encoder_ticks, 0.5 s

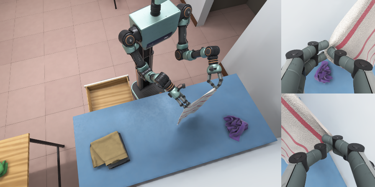R joints 27 -9 118 12 -86 35, 645 -126 1347, 81 34 -47, 57 -61 54, 0, tips 0 1 143, 12 -3 145, -12 15 145. L joints 27 -12 117 10 -86 31, 645 114 1346, 81 -35 -47, -58 -58 -57, 0, tips 0 7 145, 12 -7 147, -12 -7 147. Torso joints 939. Base. Camera 801 -533 2301, -36 18 -91, 52 86 -4
2358,1946,3386,2190,1065,2448,0,0,1,143,12,-3,145,-12,15,145,2357,1910,3382,2163,1066,2402,0,0,7,145,12,-7,147,-12,-7,147,939,0,0,2048

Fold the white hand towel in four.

2357,1947,3390,2190,1064,2449,0,0,23,128,12,-22,134,-12,-1,137,2355,1909,3385,2163,1064,2402,0,0,-19,128,12,16,134,-12,17,134,939,-92,-38,2095
